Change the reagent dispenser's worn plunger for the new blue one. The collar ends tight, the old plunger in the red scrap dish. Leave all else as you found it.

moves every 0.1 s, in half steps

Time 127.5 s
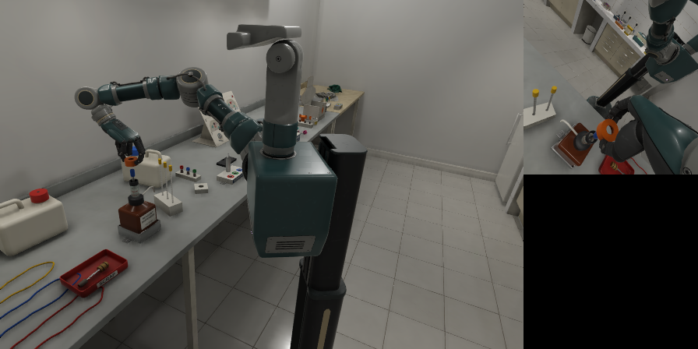C526 R400615499500600499597500476035t515523624i523573625m507573625r490543556l478542551e453555510

R501540496e493538512
R501538496e494536510
R503536497e494534510
R503532497e496532509
R503524497e496524505
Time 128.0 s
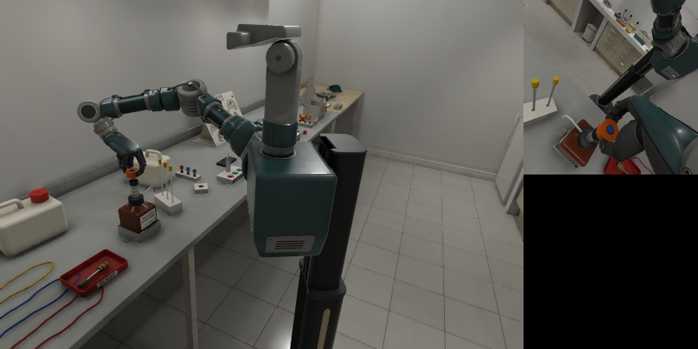C526 R400626499500600500597500476035t515523624i523573625m507573625r490543556l478542551e452564513

R503514497e497520503
R503506497
hold
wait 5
R503500499
R503504499
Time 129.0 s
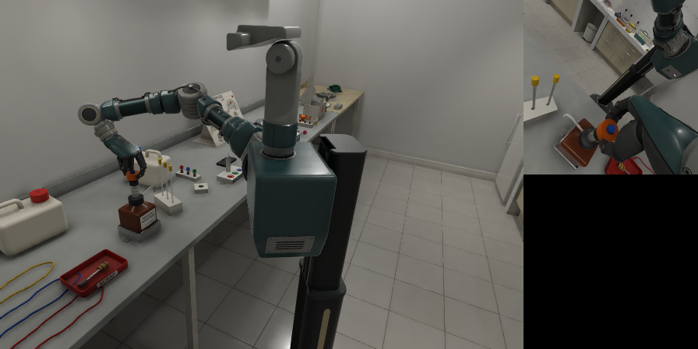C526 R400628499500600499597500476035t515523624i523573625m507573625r490543556l478542551e452566514

R503510499
R503516499
R503516499
R503514497
R503510497
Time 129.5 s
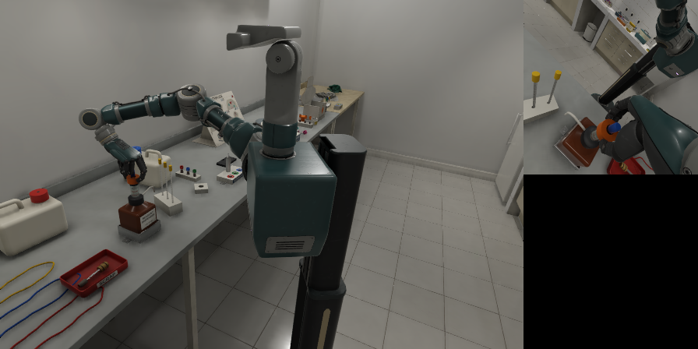C526 R400632499500600500597500476035t515523624i523573625m507573625r490543556l478542551e452568514

R503506499
R503502497
Rt501514497m500493498
Rt501516497i500493499
Rt501518496i500492499m499492498
hold
R503502499
R503502499500502500500
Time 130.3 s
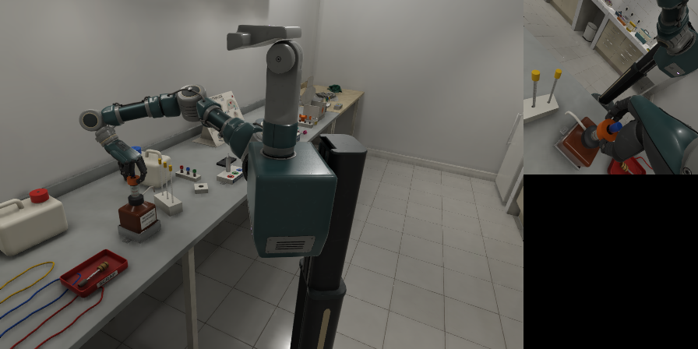C526 R400632499500600499597500476035t515523624i524572625m506573625r490543556l478542551e452568514

R503502497500516500500
R503502497500538500500
R505504498500568500500
R506504496499596502500
R506504496499608502500e564530557
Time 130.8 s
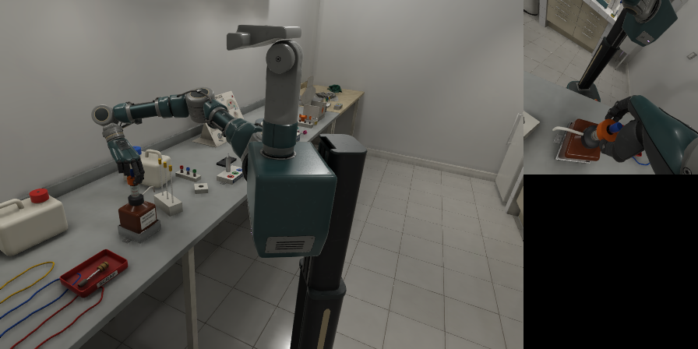C526 R400632499499600500568500427034t515523624i524572625m506573625r490543556l478542551e457571520

R506504496500610500500
R504504495500612500500
R505502493499612502500t503517496
R504502495499612502500
R502504494499610502500
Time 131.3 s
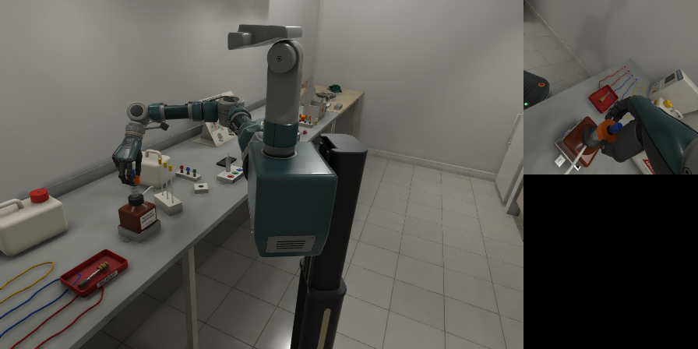C526 R401632499500600501472501404034t515522624i524571625m506572625r490543556l478542551e481579535

R503502493499602502500
R503502493499596502500
R500502494499592502500
R500502494499588502500
R500502494499586502500
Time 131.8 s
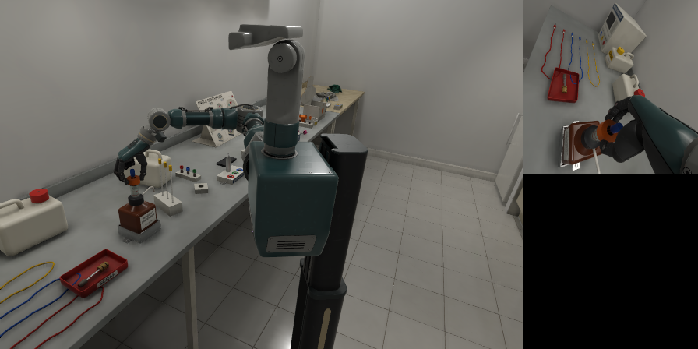C526 R401632498500600501409500459034t514522624i524571625m506572625r490543556l478542551e497587539

R500502494500586500500t504516497i498494499m500494498
R498502493500588500500
R498502493500590500500
R498502495501596503500t504517496
R498502495501602503500
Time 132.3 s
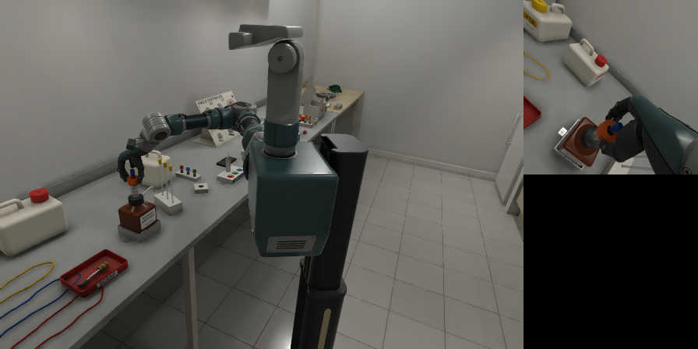C526 R400632498500600500405500533035t514522624i523571625m506573624r490543556l478542551e491585538

R498500495502606501500e413444470
R497500497500608500500t504517496m501492498
R496500499502610501500
R498502499502612501500e408460445
R498500499502612501500
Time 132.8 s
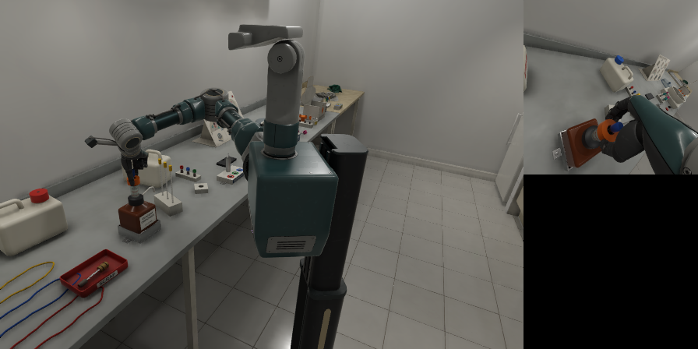C526 R400633498500600500487500599035t514523624i523572626m507573625r490543556l478542551e467572527

R497500501502602501500e433482450
R500500500500582500500
R501500498500556500500t506517496i499492498
R501500498500528500500
hold
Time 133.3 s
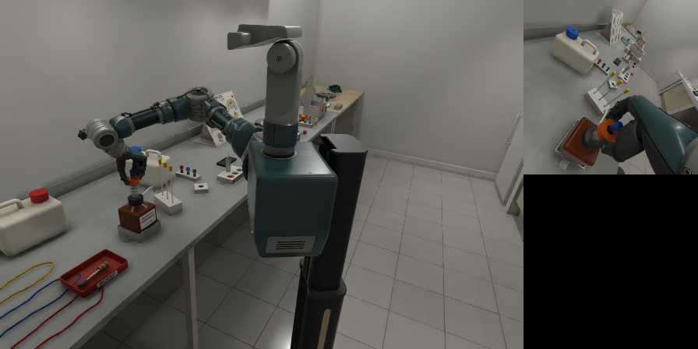C526 R400633498500600500540500592035t515523624i523572625m507573625r490543556l478542551e456570519

hold
Rt502510498i500495499m500495499
Rt500502500i500499500m500499500
R501498498500498500500t500499500i500501500m500501500
R501498498500496500500t500499500i500501500m500501500
R501498498502488501500t500498500i500502500m500502500
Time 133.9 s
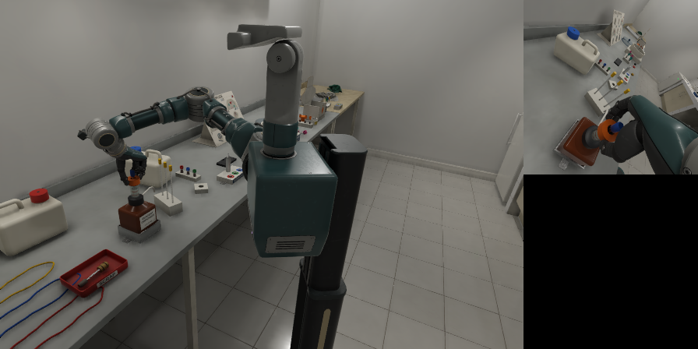C526 R399633498501600499539500592038t514522624i523574625m507575625r490543556l478542551e456570519

R501498498502472501500t500498500i500503500m500502500
R503498497500440500500t500492500i500507500m500507500r500498502l500499502e530496522
R505498498500408500500t501491500i500507500m500509500r500499504l500499503
R505498498500394500500t501492500m500506500r500497505l501498506
R505498498500392500500m500501500r500499506l500499504
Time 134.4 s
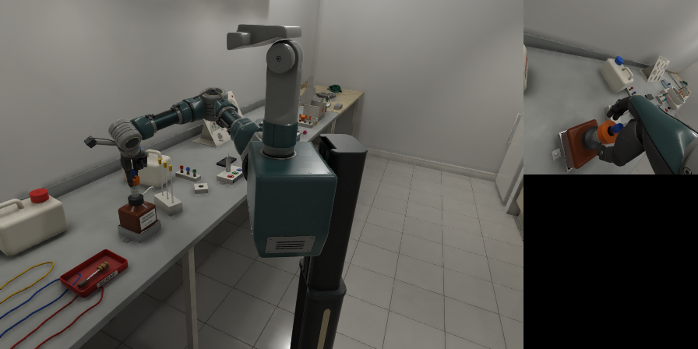C526 R400633498501600500466500594057t515512624i523582625m507584625r490540561l478540555e467571527

R504498495500392500500l500500502
R504498495500392500500r500501503l500500502
R503500497500394500500r500500502
R503500499500396500500r500500502
R503498499500402500500l500500501
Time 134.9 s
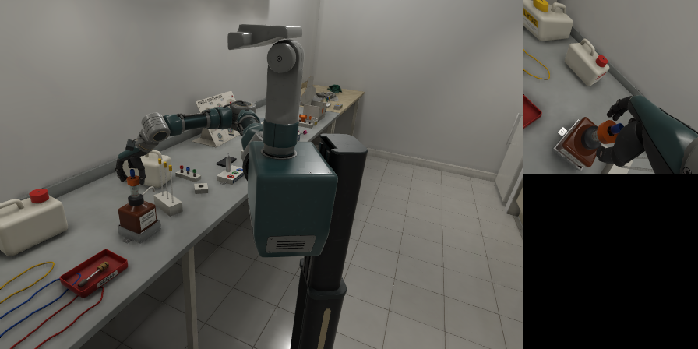C526 R400633498501600501403500523057t515511624i523582625m507583625r490540565l478540558e491584538

R502498501498410499500
R502500501498412499500l501500501
R503500499497414501500
R504498500497414501500
R504498501498412499500l500499501
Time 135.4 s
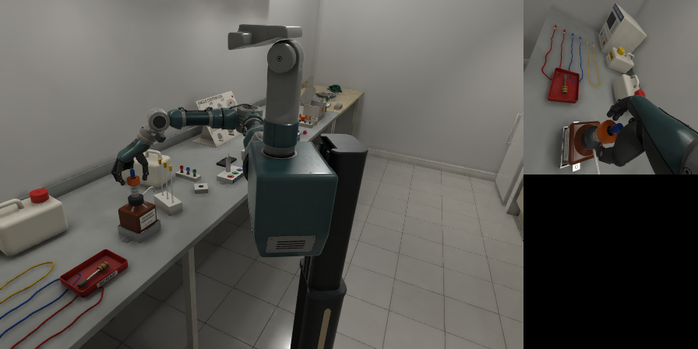C526 R400633498500600500417500444057t515511624i523582625m507583625r490541566l479540559e497587539

R502498501500410500500
R501500498500404500500
R501500496500396500500e421462476
R503498497500392500500
R503494499500390500500
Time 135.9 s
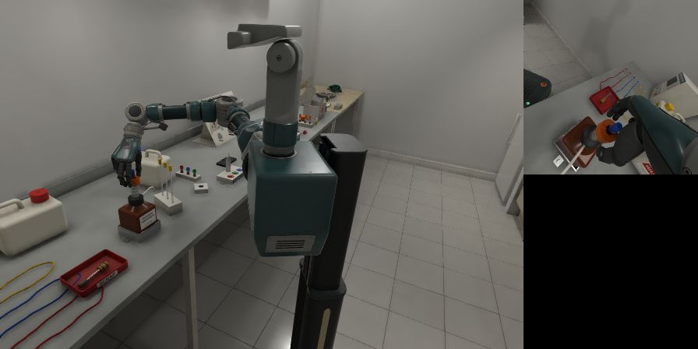C526 R400633498500600500496500400057t515511624i523582625m507583625r490541566l479539560e480579534

R503498497500390500500e399472450
R503500497500390500500
R503498499501390498500
R503500499501390498500e424490442
R503500499503402499500
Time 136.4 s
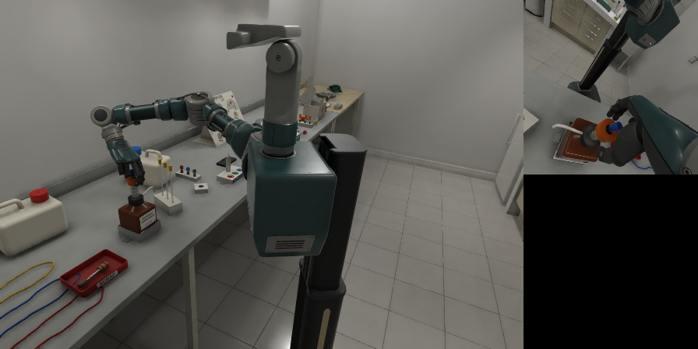C526 R400633498500600498583499444057t515511624i523582625m507583625r490541566l479539560e457574520

R504498500503424499500e464484465
R504498500503448499500
R503498499502470501500
R503500497500486500500
hold
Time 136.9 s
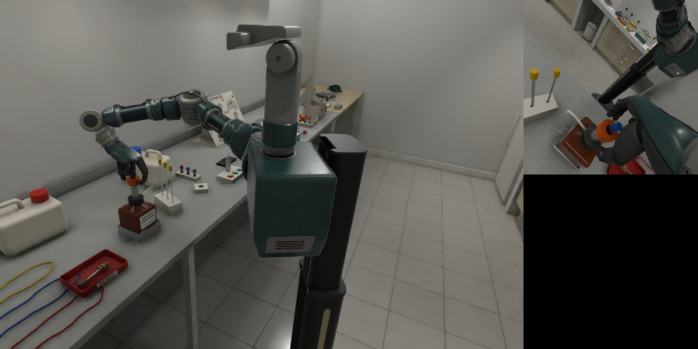C526 R400633498500600499597499476057t515511624i523582625m507583625r490541566l479539560e452572515

R503498499
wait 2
Rt500506500i500495500m500494500
R503500497502502501500t500512500i500489500m500489500
Rt500512500i500489500m500488500
R503500497t500504500i500498500m500498500l500500499
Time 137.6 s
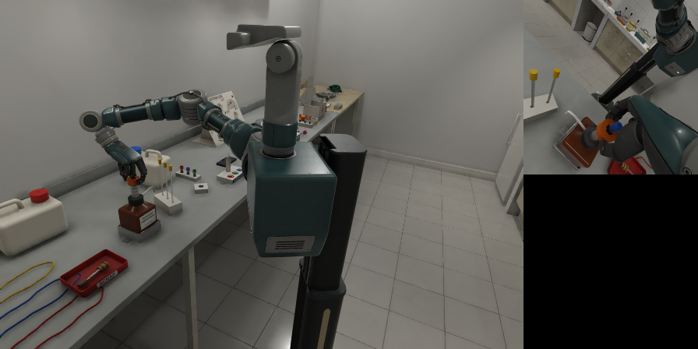C526 R400633498500600500597500476038t515520624i523573626m507573625r490541566l479539560e452572515

Rt500508499i500497499m500497499r500500498l500501498
R503500499t501515497i499493498m499494498r500500497l501500497
Rt501516497r500500497l501501497
R503498499500502500500t501517496i499491498m500492498r500500497
R503498497500518500500r500500497l501500498
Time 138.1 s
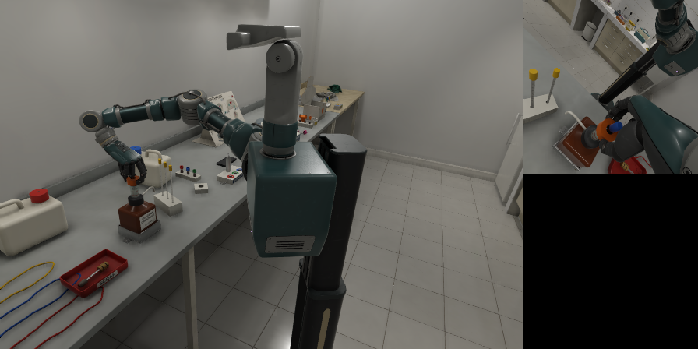C526 R400633498500600500596500473035t515523624i523573625m506572625r490541562l479540556e452572515

R503498497500538500500r500500497l500500498
R503500497499568502500r500500497l500500498e524506522
R503500497499594502500
R503498497499606502500t502516496i499491499r500501497l500501498e557512548
R503500497500610500500
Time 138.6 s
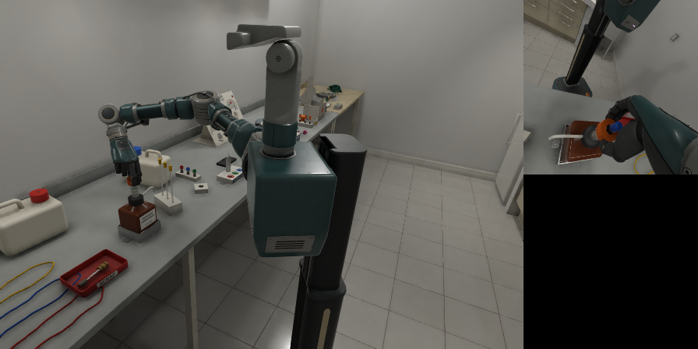C526 R400633498500600500551500414035t515522624i524572625m507572625r490541558l479540553e461574524

R504500495500610500500
R503498497499608502500r499501499l500501499
R501500496501608503500
R501500496501608503500
R501498496499602502500
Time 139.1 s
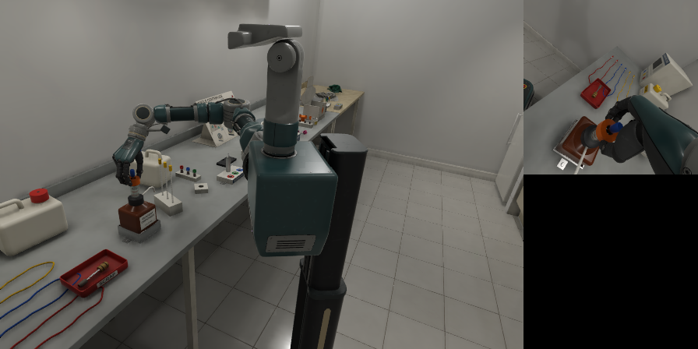C526 R400633498500600501453501412035t515522624i524571625m507571625r490542556l478542551e485581536

R501498496499596502500
R500498496499590502500
R500498496499588502500
R500498496500588500500
R500498496500588500500
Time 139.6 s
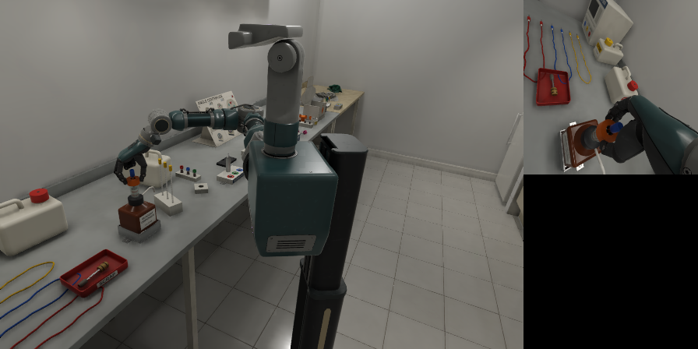C526 R400633498500600500403500476035t514521624i524571625m507571625r490542556l478542551e497587539

R499498497502588501500t504517496i499493498m499494498r500501499
R499498497502590501500
R499498497503596499500
R499498497501602498500e426464480
R498498499502606501500
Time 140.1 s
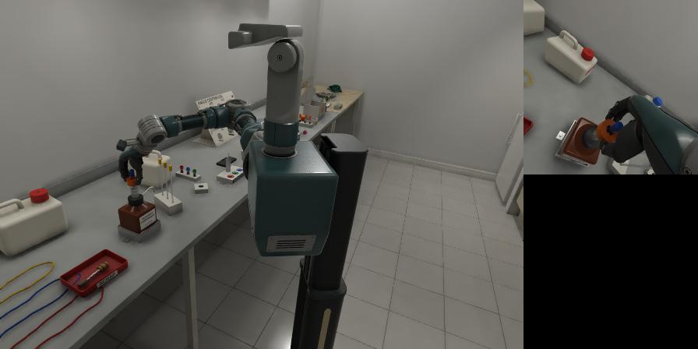C526 R400633498500600499420501560035t514522624i523571625m506571625r490543556l478542551e486582537

R498496499503610499500e404452460
R498498499503610499500
R498496499503610499500e408460445
R500496500503610499500
R503496499503602499500e432482450
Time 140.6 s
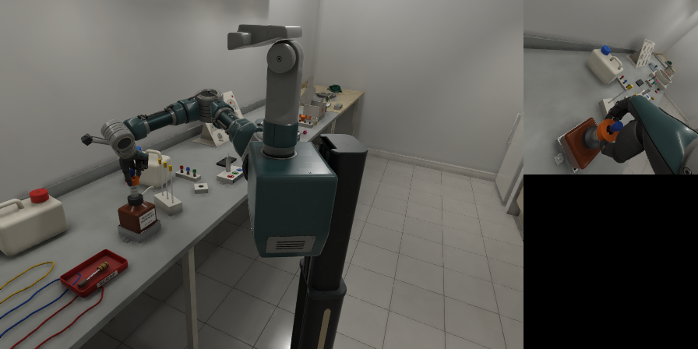C526 R400633498499600499509501600035t514522624i523572625m506572625r490543556l478542551e463572524

R503496499501580498500
R503496499501552498500
R503496497501526498500
hold
hold
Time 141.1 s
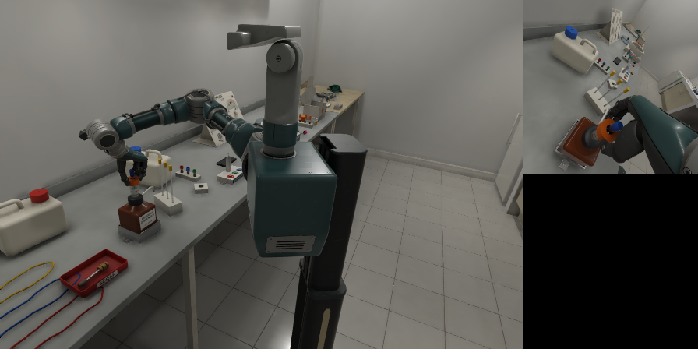C526 R400633498500600500540500592035t515522624i523572625m506572625r490543556l478542551e456572519

R501496498501498498500t504513498i499493499m500494499
Rt501505499i500497499m500498499
Rt500499500i500501500m500501500
R503496499500498500500t500499500i500501500m500501500
R503496499500488500500t500498500i500502500m500502500
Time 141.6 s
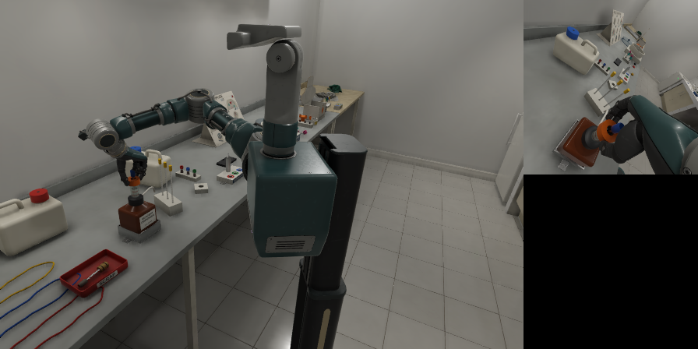C526 R400633498500600500538500593039t514520624i523574625m506574625r490543556l478542551e456572519

R501496498500472500500t500498500i500502500m500502500
R501498498500440500500t500495500i500505500m500505500r500500501l500500501
R503498497500408500500t500492500i500508500m500509500r500500503e552504537
R505498498500394500500m501507500r500499503l501498505
R505498498500392500500r500498506l500499504
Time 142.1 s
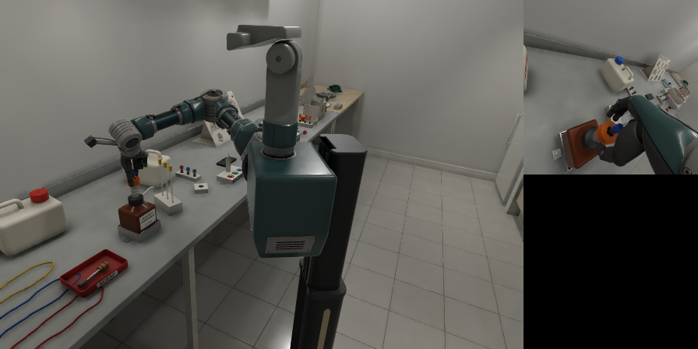C526 R400633498500600500467501594055t514512624i523582625m506583625r490542559l478540554e467573527

R503500497501392498500t501498500r500499504l500499502
R501500496500392500500r500500504l501498503
R503500497500392500500r500500502l501499503
R503498499500396500500r500500502
R503500499499402502500r500500502l500500502
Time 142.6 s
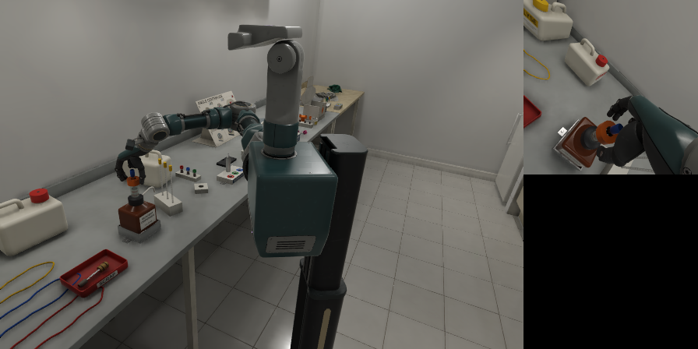C526 R400633498501600501405501532057t515511624i523583625m507583625r490541564l479539558e490584538

R503500499497410501500
R503500499498414499500r500499501
R503498499498414499500
R502498501500412500500
R503498499500412500500
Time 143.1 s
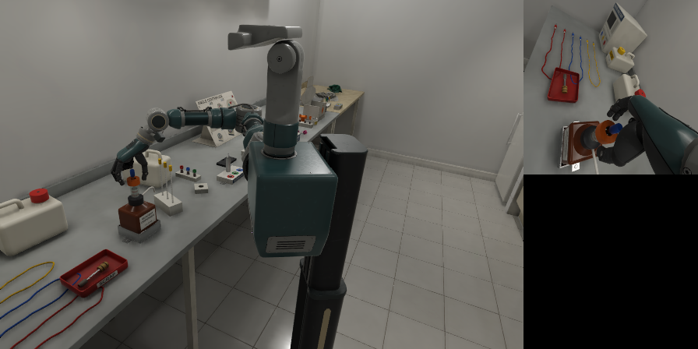C526 R400633498500600501417501444057t515511624i523583625m507583625r490540566l478539560e496587539

R503500499500410500500
R503500499500404500500
R503498497498396499500
R503498497498392499500e412452466
R503498497500390500500
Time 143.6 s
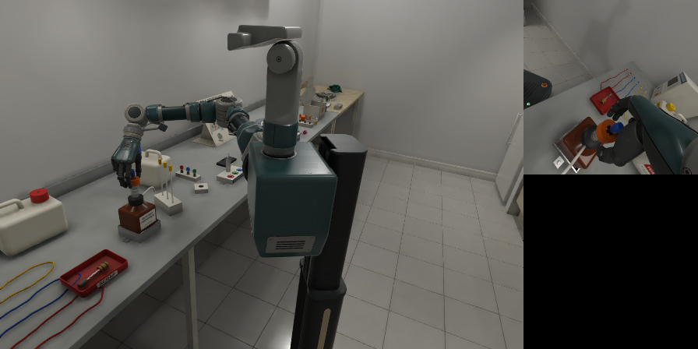C526 R400633498500600500496500400057t515511624i523583625m507583625r490540566l478539560e479580534

R503492499501390503500
R505500498501390498500e410482446
R503500499501392498500
R503500499501390498500e426488443
R505500498503402499500
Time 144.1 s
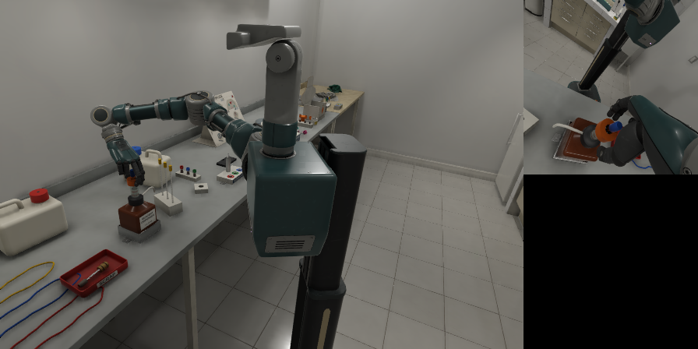C526 R400633498499600498577500437057t515511624i523583625m507583625r490540566l478539560e457574520

R505498498503424499500
R504500500503448499500
R502500501503470499500
R503500499502486501500
R503498497500494500500
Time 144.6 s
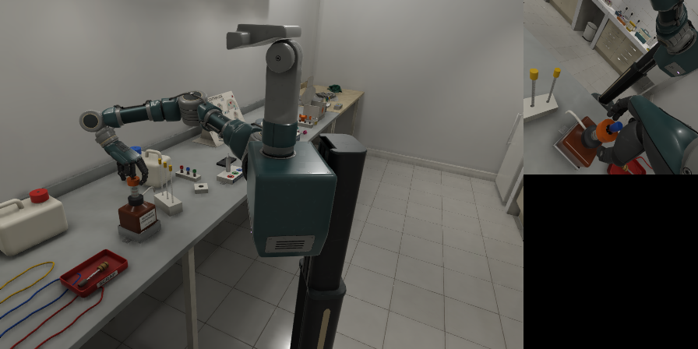C526 R400633498500600499597500476057t515511624i523583625m507583625r490540566l478539560e452573516

Re496494494
hold
hold
hold
R503500499t500506500i500494500m500494500
R503502499502502501500t500511500i500489500m500489500
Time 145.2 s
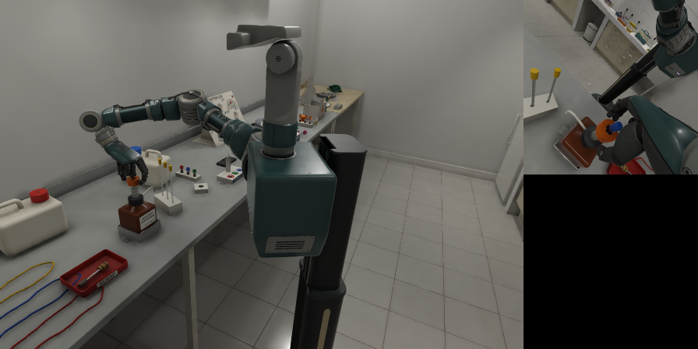C526 R400633498500600499597500476050t515514624i523579625m507580625r490540566l478539560e452572515

R503502497t500512500i500488500m500488500
R503502497t500504500i500499500m500499500
Rt500507499i500498500m500498499r500501498l501501498
Rt501514497i499495499m499495498r500500497
Rt501514497i499493499r500500497l501500497
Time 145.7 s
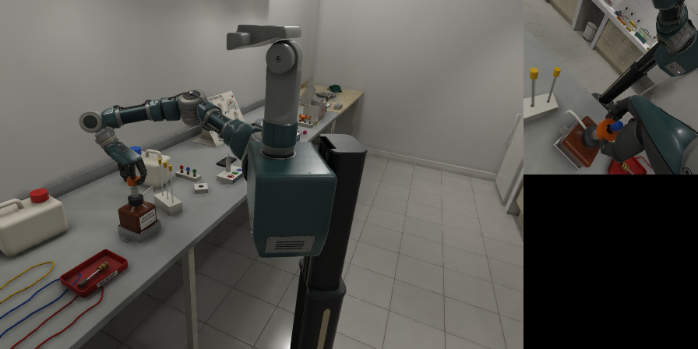C526 R400633498500600500597500476035t515523624i523574625m506573625r490540564l479540558e452572515

R503500497500504500500t501515497i499490498m500491498r500500497l501500497
R505498498500518500500r500500497
R503498497500538500500r500500497l500500498
R503500497499568502500t502516496r500500497l500500498
R503500497499594502500l500500498e543510538
